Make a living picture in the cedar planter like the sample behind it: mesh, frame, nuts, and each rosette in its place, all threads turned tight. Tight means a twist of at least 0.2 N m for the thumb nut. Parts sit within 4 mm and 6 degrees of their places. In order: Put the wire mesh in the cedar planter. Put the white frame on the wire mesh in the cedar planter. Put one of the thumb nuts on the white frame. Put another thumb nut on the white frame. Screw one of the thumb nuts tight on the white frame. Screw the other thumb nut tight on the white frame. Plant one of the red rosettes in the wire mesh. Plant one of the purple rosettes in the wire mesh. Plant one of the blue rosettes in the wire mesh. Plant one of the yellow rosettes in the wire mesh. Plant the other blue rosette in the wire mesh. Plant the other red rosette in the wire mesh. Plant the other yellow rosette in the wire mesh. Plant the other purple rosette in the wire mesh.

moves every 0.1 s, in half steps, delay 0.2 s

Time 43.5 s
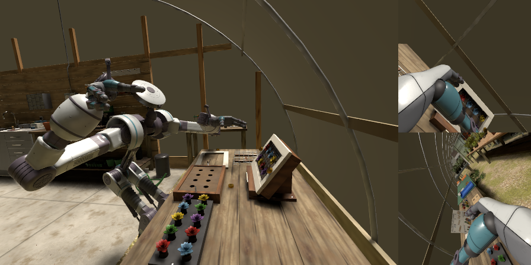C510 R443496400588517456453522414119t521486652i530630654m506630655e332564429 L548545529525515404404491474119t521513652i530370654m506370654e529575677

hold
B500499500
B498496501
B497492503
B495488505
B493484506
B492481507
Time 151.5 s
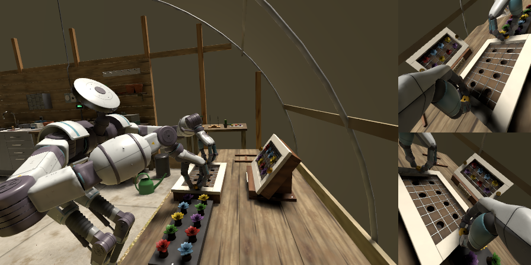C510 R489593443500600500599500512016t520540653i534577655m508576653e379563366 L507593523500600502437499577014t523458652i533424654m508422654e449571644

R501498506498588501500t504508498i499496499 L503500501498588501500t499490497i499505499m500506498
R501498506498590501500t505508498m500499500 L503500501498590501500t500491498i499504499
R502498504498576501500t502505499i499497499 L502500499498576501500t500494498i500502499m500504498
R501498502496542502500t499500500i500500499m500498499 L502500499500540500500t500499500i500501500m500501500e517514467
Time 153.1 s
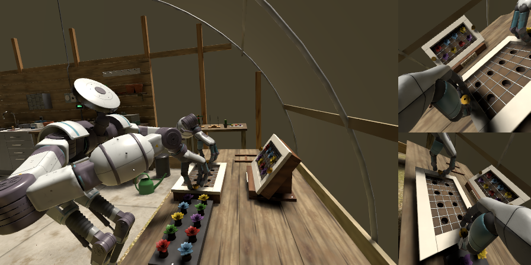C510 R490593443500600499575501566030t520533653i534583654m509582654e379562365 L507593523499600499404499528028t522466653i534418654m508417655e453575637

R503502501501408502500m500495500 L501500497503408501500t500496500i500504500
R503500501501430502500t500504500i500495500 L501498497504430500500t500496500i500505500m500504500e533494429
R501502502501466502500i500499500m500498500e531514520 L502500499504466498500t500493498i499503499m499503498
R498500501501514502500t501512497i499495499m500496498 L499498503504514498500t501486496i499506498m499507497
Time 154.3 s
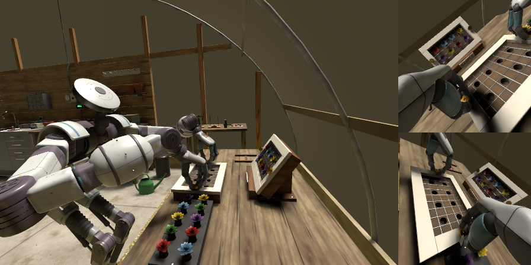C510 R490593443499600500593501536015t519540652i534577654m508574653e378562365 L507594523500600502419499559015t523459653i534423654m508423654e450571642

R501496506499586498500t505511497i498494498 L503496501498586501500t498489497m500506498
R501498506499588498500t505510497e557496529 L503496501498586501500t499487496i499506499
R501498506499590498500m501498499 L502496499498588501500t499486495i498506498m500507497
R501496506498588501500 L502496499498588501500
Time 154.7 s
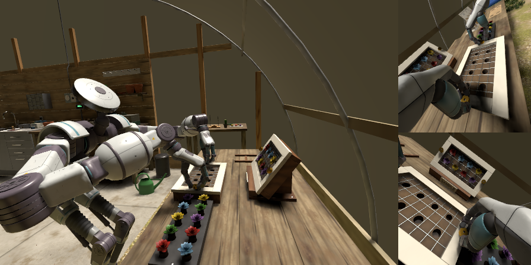C510 R489593443500600501597500474016t519539653i533577654m508575653e385561368 L507594523500600501470499595016t522459653i534423654m508423654e450572642

R501496506498564501500t505513497i499493498m500497499 L502498499498564501500t499486496i499507498m500508497e526516451
Rt505515496i499492497m500495498 L499496498500528500500
R499496503496506500500i499492498 L497496499t499483495
R499496503498502501500m500494498 Lt499484495
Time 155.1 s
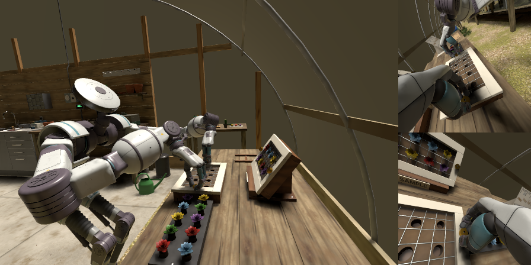C510 R490593444500600501576500435016t520540652i534577654m509576654e396562375 L508594523500600499514501599015t522459652i534424654m508424654e454575635

R501496502 L499500498501500502500t499486496i499504499m500506498
R501498502500500500500t503512497 L499500498t499489497i499503499m501505498
Rt503511497i499493498m500495498e499494498 Lt499491497i499502499m501504498
Rt501505499i499497499m500498499 Lt499496499i500501500m500502499
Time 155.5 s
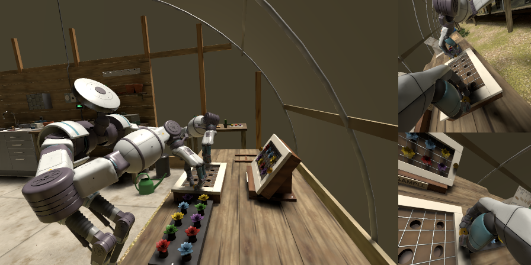C510 R489593444500600500575500434016t521541652i534577655m509577654e396562375 L508593523500600500515500599014t522459653i534425654m508424654e454575634

R501498502500496500500t500500499i500501500m500501500 L497502499500496500500t500499500i501500500m499500500
R500498500500470500500t500499500 L497502499500470500500t501500500i500499500m499499500
R500498500500434500500i500501500m500501500 L498504501503434501500t501500500
R499498498500414500500t500499500i500501500m500501500e429496458 L496502502503414501500t501500499i500498500m500498500
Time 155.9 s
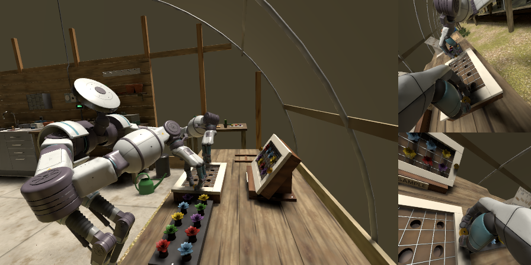C510 R490593444500600500581500441019t520539652i534578655m508578654e394561374 L508593523500600499506501600017t521461653i534425654m508423654e453575636

R499500498500408500500t500499500i500502500m500502500e430484459 L496502500500410500500t500502500i500498500m500498500e476502537
R502500499503410501500t500497500i500503500m500503500 L498502501499408498500t500504500i500495500m500496500
R502502499503412501500i500503500e451494475 L500504500499412498500t500503500i500496500m500497500
R503500496504416500500 L502500499499416498500i500499500m500498499
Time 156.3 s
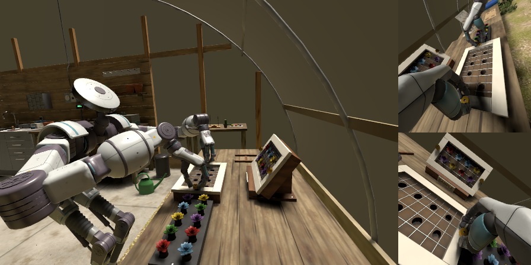C510 R489593444499600499600501501023t520537653i534580655m508580654e381559366 L507593523499600501446499584022t521463653i534421654m508419655e449575643

R502500495504420500500t501498500 L499500498499418498500m500499500
R503500496503420501500 L501500497502418499500t500501500i500500501
R502502499503420501500t501498501m501501500 L502500499502418499500
R503500501503418501500t500501501i500497500m501498500 L502500499502416499500t500499501i499497501m501502500
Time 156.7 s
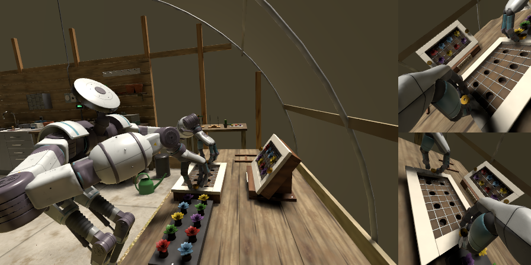C510 R490593443500600499582501557027t521535653i534582655m508582654e378560365 L507593522499600500408499538026t521464653i534419654m508417654e451574639

R503502501501412502500t500504501i500494500m500495500 L502502499502412499500t500497501m501505500e540500424
R504500500501410502500t500505500 L503500496502410499500i500498500
R503500501501436502500t500504499i499498499m500499499 L502500499504436498500t500497500m500505500e530494435
R501500502501474502500t501510497i499495498m500496498 L500500500504474498500t501494498i500506499m500502499
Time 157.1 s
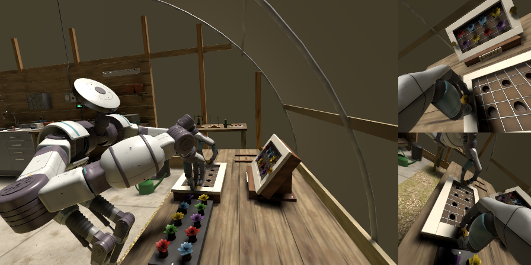C510 R490593443501600500533500594021t521537654i534578655m509578654e388564370 L507593522499600499403499477023t521463654i533417655m509421654e459576624

R498500501501524502500t501516496i499493498m500494498 L499496503502524499500t501484495i499510498m500506497
R496498502498568501500t501520494i499490497m499492497e448480468 L497498504502566499500t502476492i498513497m499509496
R495498503498586501500t502523492i498488496m499492497 L497496504499586498500m499510495
R497498504501586497500t504519494i498490497m500494498 L499496503499586498500t502477492i499511497m499511496e461494578
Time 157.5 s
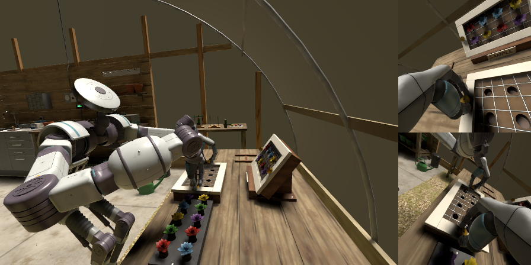C510 R490593443499600500544501590016t520540653i534577654m509575653e386563369 L507594522499600501401500488017t522459653i533422654m509422654e458574627

R499498503501582497500t505516495 L502496504497582499500t501480493
R499498503501580497500t505515496i498492498m500495498 L501496502497582499500t500481493i499510496m500509496e467484559
R499498503499580498500t505513496i498493498m500496498 L501496502497582499500t499483494i498508497
R497498504499582498500t505511497i499495499m500497499 L501494502498580501500t499486495i498506498m501507497
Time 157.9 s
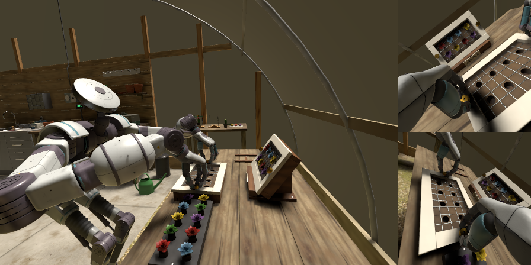C510 R490593443499600500587501548015t519540653i534576654m509575653e377560364 L507594523500600501412499548014t523458652i534423654m508423654e451572641

R500498504499584498500t505509498i499495499m500498499 L503496501498582501500e491498513
R500498504499584498500 L502496499498584501500t498486495i499507498
R500498504500586500500t504508499i499496499 L500494500496586502500t499484495i499507498
R500500504498588501500t503506499i499497499m500498500 L500496500498588501500
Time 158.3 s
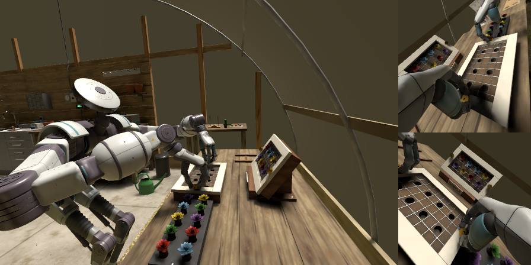C510 R489593444500600501599500490016t521540653i534576655m509576653e381559366 L507594523500600501455499589015t523458652i534422654m509422654e449572644

R500498504498588501500t503505499 L501496497498588501500t499485495
R499498503496564500500t501502500i500499500m500499500e562496538 L499494498498564501500t500493498i499503499m500503499e524516454
R499500503t500500499i501500500m500499499 L498496496500526500500t500500499i500499500m500499500
R498500501498478501500t500500499i500501500m500500499 L496496497502478499500t500500499
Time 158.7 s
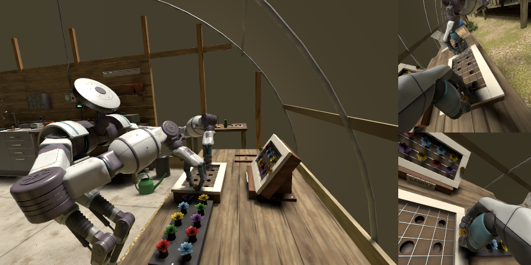C510 R490593444500600501578500437017t521539653i534576655m509577654e395560374 L508594523500600499512501599016t523459652i534423654m509422654e453575635

R497500499498436501500t500499500i500501500m500501500 L496496497503434501500t499500500i500499500m500499500
R497500499498412501500t500499500i500502500m500501500e429498458 L496498500501412502500t500499500i500499500m500499500
R499500498500408500500t500498500i500503500m500502500e428486460 L497500499500408500500t501500500i500498500m500498500e476500537
R501500497503408501500t500496500i500505500m500504500 L498502501499410498500t501501500m500497500
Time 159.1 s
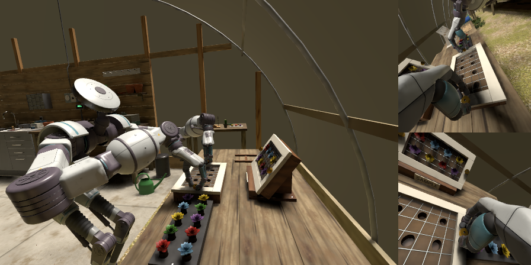C510 R489593444500600499595500468020t521538653i534578655m508578654e387559369 L507593523499600501475499597020t522462653i534421654m509420654e450574641

R502500499503412501500i500504500m500504499e455496478 L500502500499412498500i500499500
R503500496503416501500 L500502500499416498500t500501500
R503498496503418501500i499501500m500501500 L499502498500418500500t499503500i500499500
R503502496503420501500 L501502497502420499500
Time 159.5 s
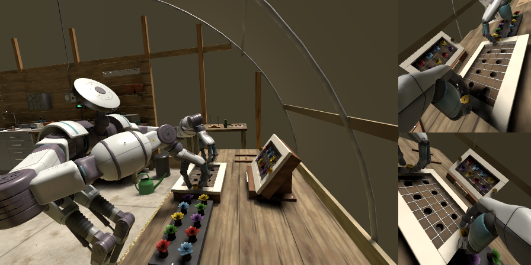C510 R490593444500600499595501531028t521534653i535583655m508582653e378558365 L507593523499600500423500563023t523462653i534420654m509418654e449574643

R504502498503420501500 L502500499502420499500
R502500499503416501500t501502500i500497500m501500501 L502500499502416499500t499499501i500500501m500502500
R502500499501410502500t501505500i500494500m501497501 L502500499502410499500t500497501i500503501m500505500e542500420
R503502501501408502500m500496501 L501500497504408500500t500496500
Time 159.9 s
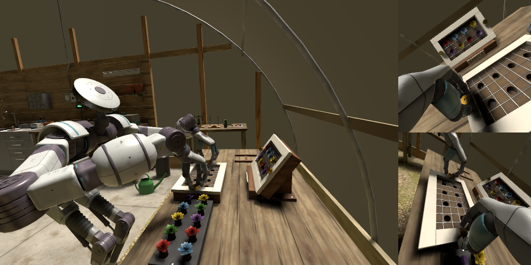C510 R490593443500600499561500579028t521534653i534582655m509583654e381561366 L507593522499600499400499509026t522465653i534419654m509418654e455575633

R503500501503438501500t500504500i500496500m500495500 L501500497504438500500t500498500i499501500m500501500e530494435
R503500501501478502500t500503499i500497499m500498499 L501500497504478498500t501490497i499504498m500503498
R496498502499528503500t501514496i499493497m500495497 L499498503502526499500t501483495i499508497m500507497
R496498502498566501500t501519494i498489496m499493496e451478469 L497500504502566499500t501485495i499507498
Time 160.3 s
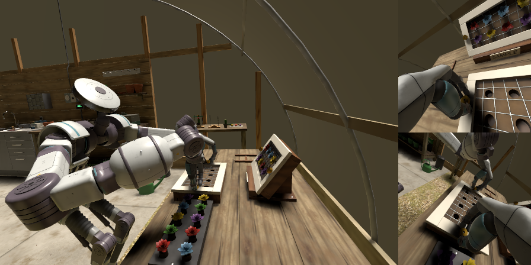C510 R491593443500600500523499597020t522537653i534578655m509578654e390564371 L507593522500600499406500467020t522462653i533422654m509421654e460575621

R496496502499584498500t502515496i499492498m499495498 L498498505501584497500t501484495i499506498m500508497
R496496502501584497500t504517495i498491497m499495498 L498498505499584498500t501481494i499508498m499510496e461492578
R499496503502582499500t505518494i498490497m500495498 L500498504498582501500t501479493i499510497m499511495
R499496503500580500500 L500498504498582501500m499512495e467484559
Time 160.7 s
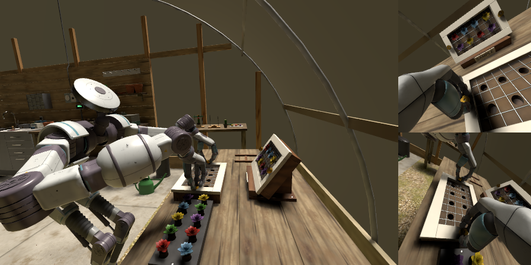C510 R490593443500600500570501572016t520540652i534577654m508576653e380560366 L507594522500600501402500520016t523459652i533423654m509421654e454574634

R499496503499580498500i498488496m500494498 L502498504497582499500i498511497
R499496503499582498500t504517495i498489497m500495499 L502498504497580499500t500481493i498509497m500511496e479492533
R500496504499584498500 L502498504497582499500t500482494
R500496504499584498500t504516496 L502498504498584501500t500483495i499508498m500510497
